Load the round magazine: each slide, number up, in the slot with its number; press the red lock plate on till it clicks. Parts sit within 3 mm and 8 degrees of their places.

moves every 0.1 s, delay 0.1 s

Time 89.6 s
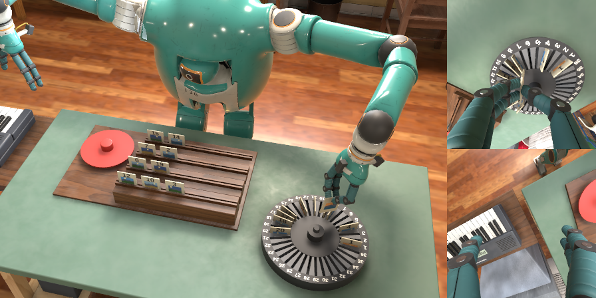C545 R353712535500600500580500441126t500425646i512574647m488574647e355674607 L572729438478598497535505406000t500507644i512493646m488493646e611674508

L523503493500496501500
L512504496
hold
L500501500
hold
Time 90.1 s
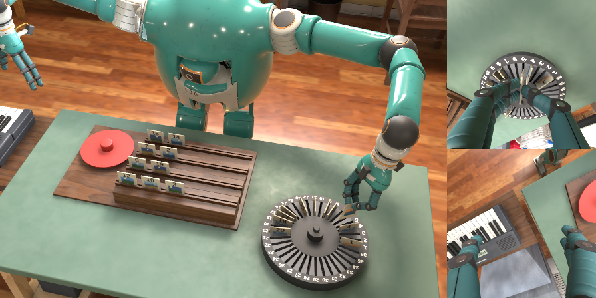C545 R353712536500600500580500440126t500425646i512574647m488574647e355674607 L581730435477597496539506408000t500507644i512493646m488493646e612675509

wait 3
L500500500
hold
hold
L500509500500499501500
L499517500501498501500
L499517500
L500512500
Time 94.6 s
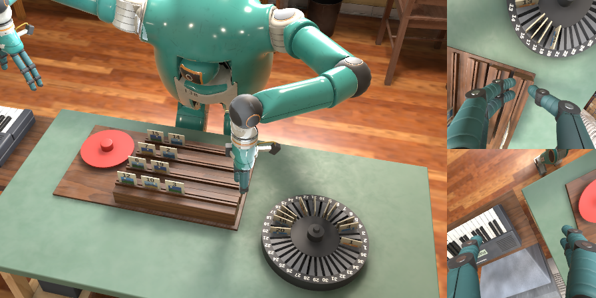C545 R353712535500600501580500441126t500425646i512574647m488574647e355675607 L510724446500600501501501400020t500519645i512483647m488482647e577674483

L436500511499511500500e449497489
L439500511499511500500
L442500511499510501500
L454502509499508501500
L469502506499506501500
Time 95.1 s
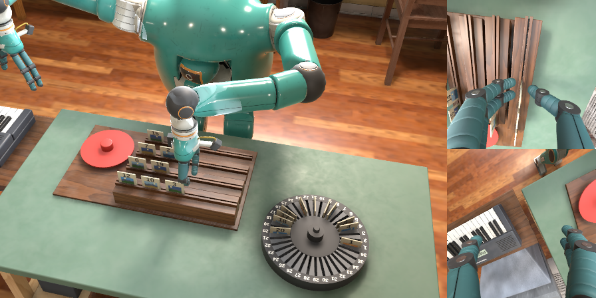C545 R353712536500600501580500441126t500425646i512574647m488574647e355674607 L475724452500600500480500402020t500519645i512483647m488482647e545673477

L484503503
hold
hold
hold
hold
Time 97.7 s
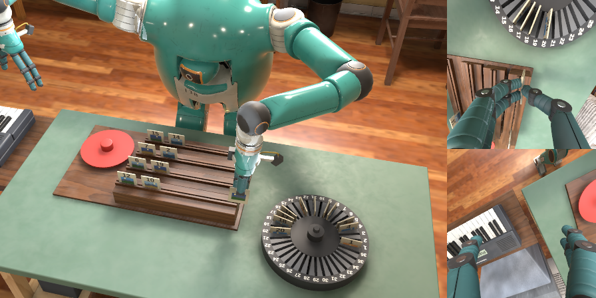C545 R353712536500600500580500441126t500425646i512574647m488574647e355674607 L516726442491600502489501401000t500508644i512494646m488494646e581677484

L565499484501495503500e533501520
L564500484501495503500e528501519
L564502485502495503500
L564499484501495503500
L564501485501495503500
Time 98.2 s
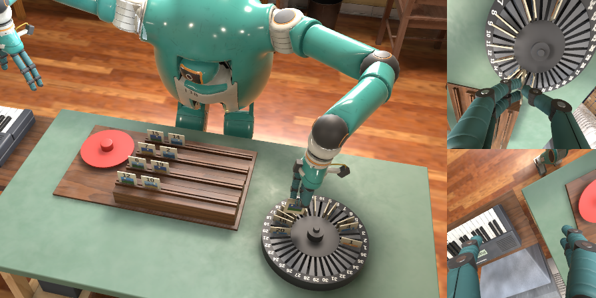C545 R353712536500600500580500441126t500425646i512574647m488574647e355674607 L550726433484599504497504400000t500508644i512494646m488494646e598676495

L561501485501495503500
L552504488501496502500
L539507491501497502500
L523508494
L510508497
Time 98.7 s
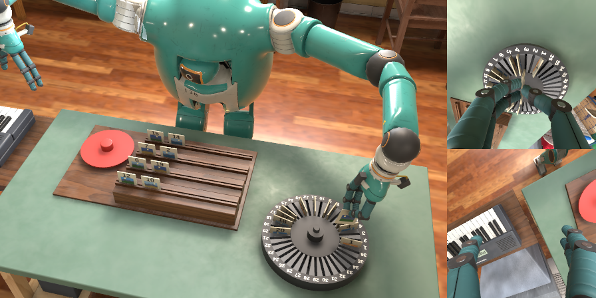C545 R353712536500600500580500440126t500425646i512574647m488574647e355674607 L581728426477597505505506400000t500508644i512494646m488494646e601679497

L503505499
hold
hold
hold
hold
hold
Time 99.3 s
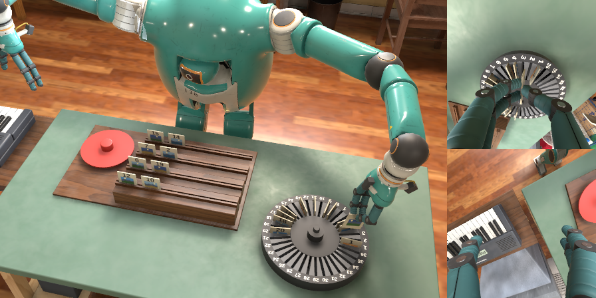C545 R353712536500600500580500441126t500425646i512574647m488574647e355674607 L582729426478597505505506400000t500508644i512494646m488494646e601679497

hold
L501502502
L502505504
L501511503
L500515501
L500515500501500500500
L500513500
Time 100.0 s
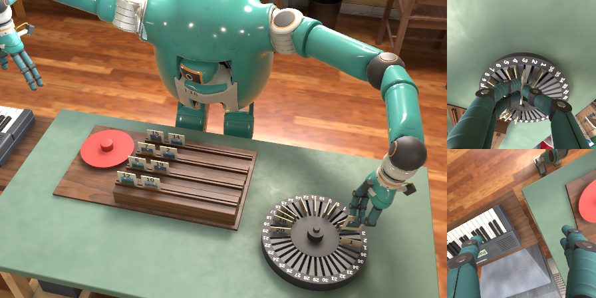C545 R353712536500600500580500441126t500425646i512574647m488574647e355674607 L583734427478597505505506400000t500508644i512494646m488494646e602681498

L501509500
L502507501500500498500
L499507500500500493500
L494507499500500488500
L492507499501500486500
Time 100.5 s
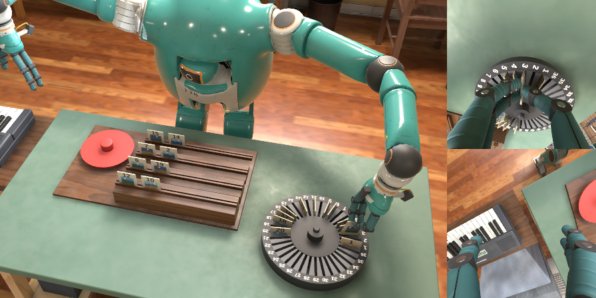C545 R353712536500600500580500441126t500425646i512574647m488574647e355674607 L583739427482598506505507400000t500508644i512494646m488494646e602682498

L493506500501499487500
L496504500500500491500
L499502500
hold
hold
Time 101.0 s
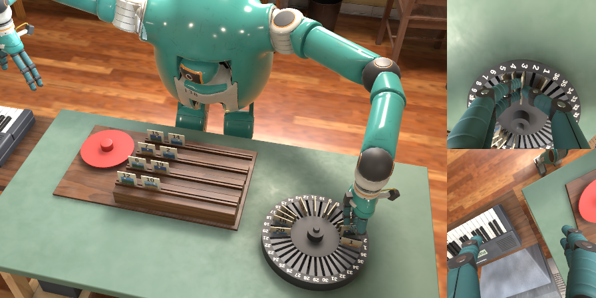C545 R353712536500600500580500441126t500425646i512574647m488574647e355674607 L581741427500600506507506400000t500508644i512494646m488494646e599682495

Lt500485492i500514493m500514493
Lt500501500i500501500m500501500
Lt500501500i500499500m500499500
Lt500502500i500497500m500497500
Lt500502500i500496500m500496500
Lt500508500i500490500m500490500
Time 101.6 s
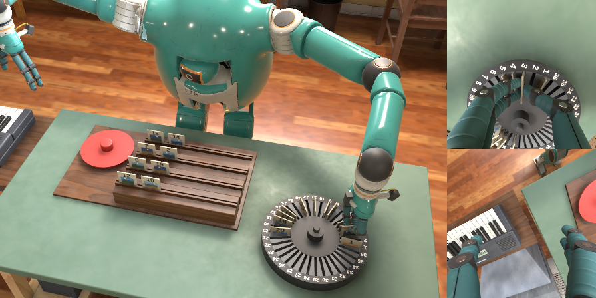C545 R353712536500600500580500441126t500425646i512574647m488574647e355674607 L581741427500600506507506400002t500511645i512492647m488492647e599682495

Lt500509500
Lt500506500
Lm500494501
Lt500500501m500497500
L499496500i500498500m500499500
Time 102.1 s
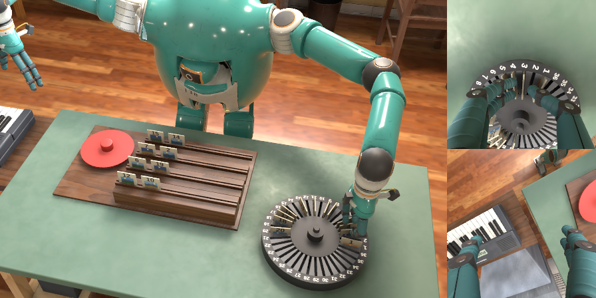C545 R353712536500600500580500441126t500425646i512574647m488574647e355674607 L581741427500600506507506400019t500519645i512483647m488483647e599682495

L499490501
L491487506i500499500m500501500
L479490515500501500500
L466494524500503500500i500501500
L454497533499504501500e509492509
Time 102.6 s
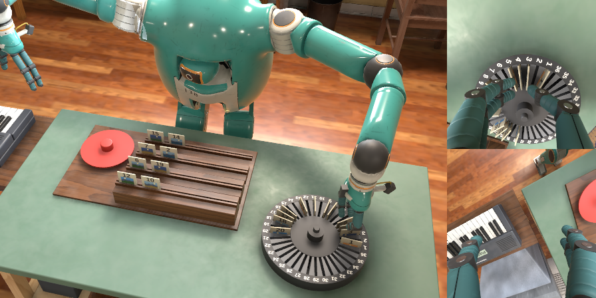C545 R353712535500600500580500441126t500425646i512574647m488574647e355674607 L576737430500600506506506400020t500519646i512482647m488482647e601680497

L448499538499504501500e507492508
L446499539500504501500e501494502
L445499539500504501500
L446500539500504500500
L446499539500504501500
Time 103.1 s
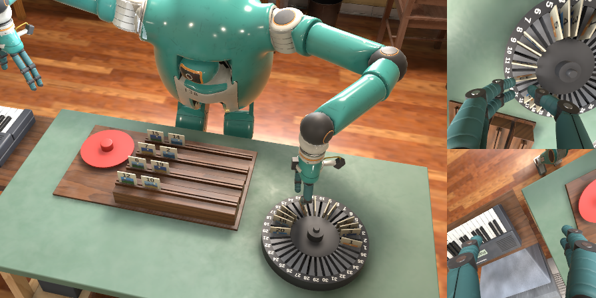C545 R353712536500600500580500440126t500425646i512574647m488574647e355674607 L549736449500600504499504400019t500518646i512483647m488483647e602677499

L446499539500504501500
L446499539500504501500
L446499538499504501500e470500479
L446499539499504501500e465499478
L446500540500504501500e458500477
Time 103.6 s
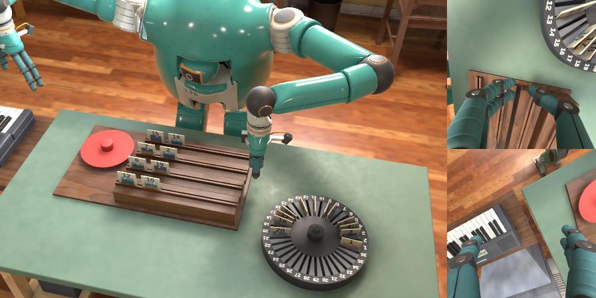C545 R353712536500600501580500441126t500425646i512574647m488574647e355674607 L521736470500600502491502400019t500518646i512483647m488483647e592677490

L446500539500504501500
L446500539500504500500
L446498539499504500500
L447499539499504501500
L448500538500504501500
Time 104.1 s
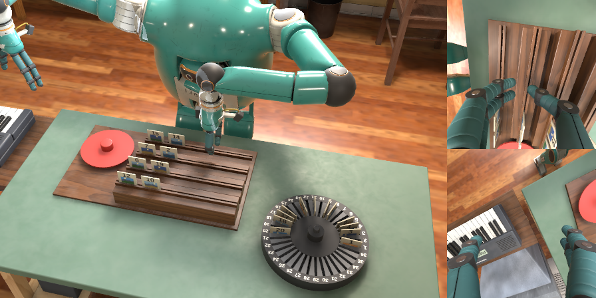C545 R353712535500600501580500440126t500425646i512574647m488574647e355675607 L489736493501600500483500401019t500518646i512483647m488483647e558678477

L451500536500503501500
L460501530500503501500e452495502
L474502520500502501500e469497503
L486503510
hold
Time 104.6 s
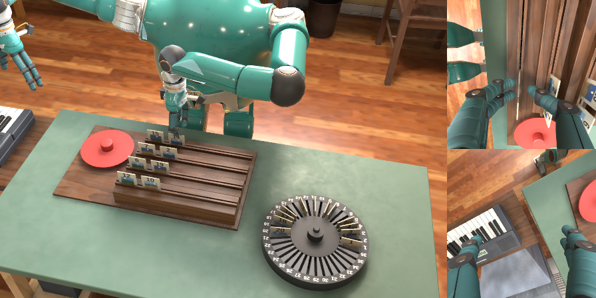C545 R353712536500600500580500441126t500425646i512574647m488574647e355675607 L468737508500600499478499402019t500518646i512483647m488483647e535677477

L499500500
hold
hold
hold
L500509501499501500500t500494500i500505500m500505500
L500517501
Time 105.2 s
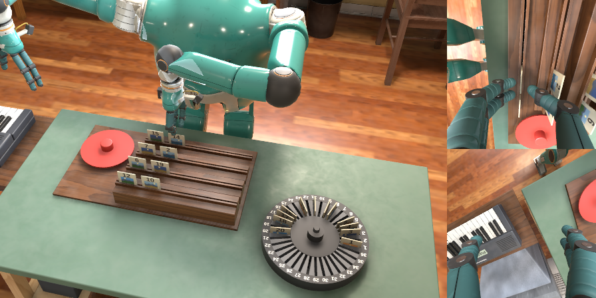C545 R353712536500600500580500441126t500425646i512574647m488574647e355675607 L467737508499600500478499402019t500518646i512483647m488483647e535677477

L500518501t500494500i500505500m500505500
L501514500t500494500i500505500m500505500
L500508500t500494500i500505500m500505500
L500503500t500494500i500505500m500505500
Lt500495500i500505500m500505500
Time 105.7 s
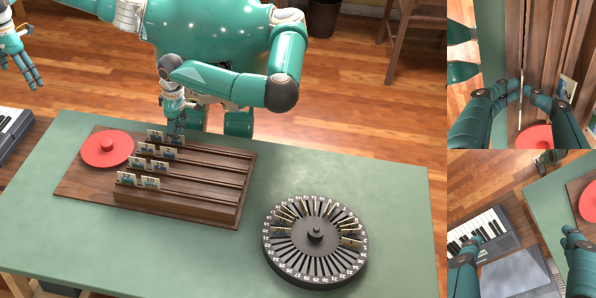C545 R353712535500600500580500441126t500425646i512574647m488574647e355675607 L467744509499600499477499403003t500510646i512489647m488489647e535681477

L500498500t500498499i500501499m500501499
L501489499500501500500t500487493i500510495m500510495
L503479497t500475484i500519490m500519490
L516472487500505501500t500468477i500526485m500526485
L530471476501510502500t500470479i500525486m500525486
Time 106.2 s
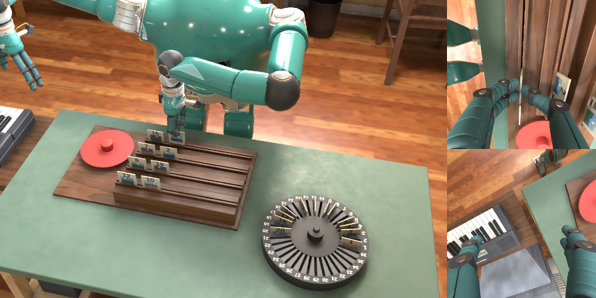C545 R353712535500600500580500441126t500425646i512574647m488574647e355675607 L468740508499600499476498403000t500506645i512492646m488492646e536679477

L542477466502513503500
L549486461503515503500
L552492458503517502500i500525486
L552495458503517502500
L552498458503517502500
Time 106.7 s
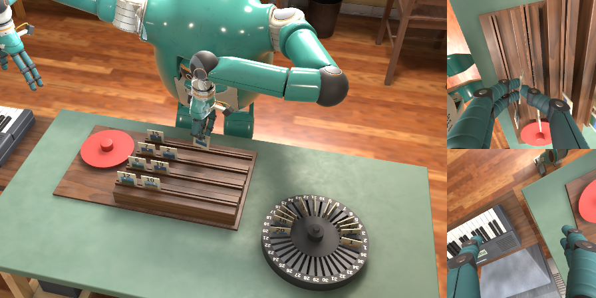C545 R353712535500600500580500441126t500425646i512574647m488574647e355675607 L490729491495600503454500411000t500505644i512492646m488492646e567677479

L553500458503517502500e549501521
L553500458503517502500e539501520
L552500458503517502500e532504518
L552501458503517502500e524503515
L552501458503517501500
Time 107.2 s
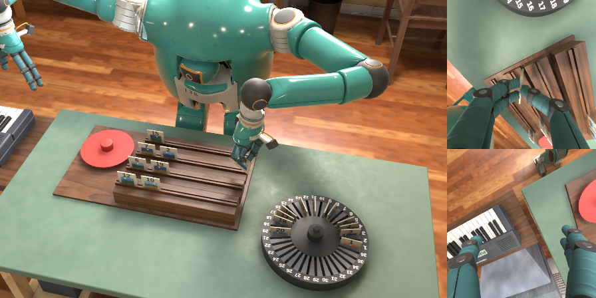C545 R353712536500600500580500441126t500425646i512574647m488574647e355674607 L518728469492599512429503430000t500505644i512492646m488492646e591679489

L552501459503518500500
L550501460503517500500
L542501466503514500500
L532501473503511500500
L520502483501508500500
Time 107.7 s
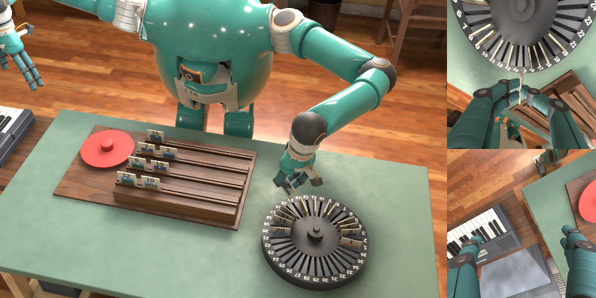C545 R353712535500600500580500440126t500425646i512574647m488574647e355675607 L546729447495597522411505456000t500505644i512492646m488492646e595681492

L510504491
L503503497500502499500
hold
hold
L500500500
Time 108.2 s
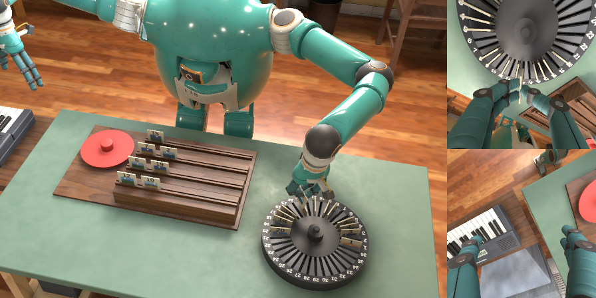C545 R353712536500600500580500440126t500425646i512574647m488574647e355675607 L551730443497597523408506461000t500505644i512492646m488492646e594682491

hold
hold
hold
L500510500499499500500
L501519500
L501519500500499501500
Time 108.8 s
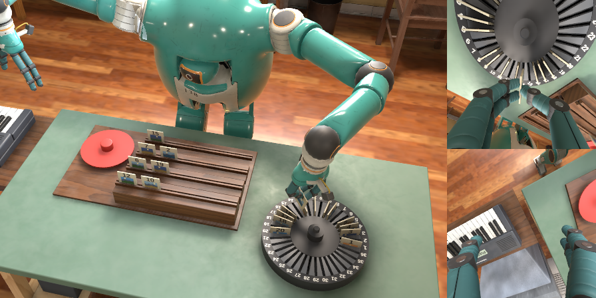C545 R353712536500600500580500441126t500425646i512574647m488574647e355674607 L551732443497597522408506460000t500505644i512492646m488492646e594682491

L500514499
L500510498499500500500
L501507498497500498500
L500506502493500497500
L498507505489500496500
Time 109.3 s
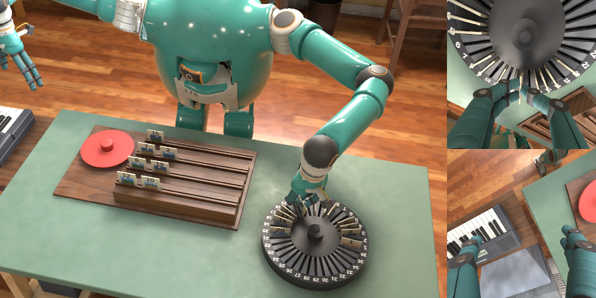C545 R353712535500600500580500441126t500425646i512574647m488574647e355675607 L551739442498598519409506460000t500505644i512492646m488492646e595685492

L497507507487500495500
L497506506488500495500t500472481m500525486
L498504504492500497500
hold
hold
